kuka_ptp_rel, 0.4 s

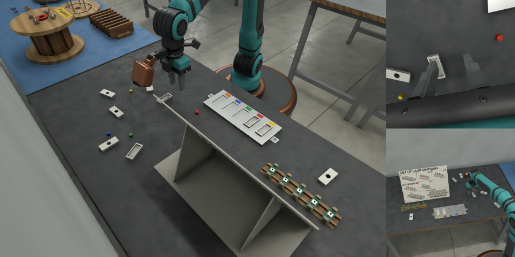R joints -21 5 102 1 74 11, 649 233 82, -3 0 -100, -18 98 1, 42. Base. Camera 987 882 636, -35 -57 -74, -84 54 -1

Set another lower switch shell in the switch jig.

PTP_REL {A1 2.40, A2 1.80, A3 0.30, A4 0.19, A5 -2.83, A6 -2.82}
